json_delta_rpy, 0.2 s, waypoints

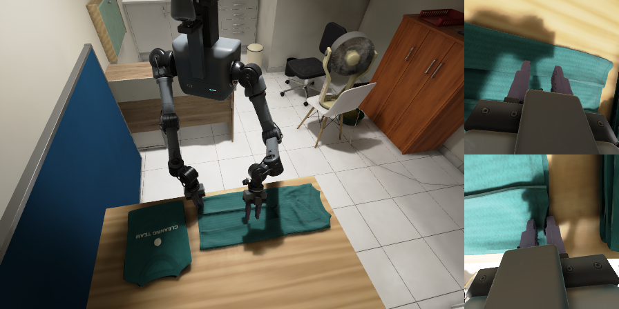R 544 145 797, 12 22 -97, 48 -86 -13, 17. L 570 427 894, 55 10 -83, 47 -86 21, 36. Base. Camera 1046 477 1838, -64 -20 -75, -31 95 1

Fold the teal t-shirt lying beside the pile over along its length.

{"right": {"position": {"x": -1.3, "y": 1.9, "z": -1.0}, "grip": 0.13}, "left": {"position": {"x": -0.2, "y": 0.1, "z": 0.0}}, "base": {"forward": -0.1, "left": 0.2, "turn_left": 0.0}}
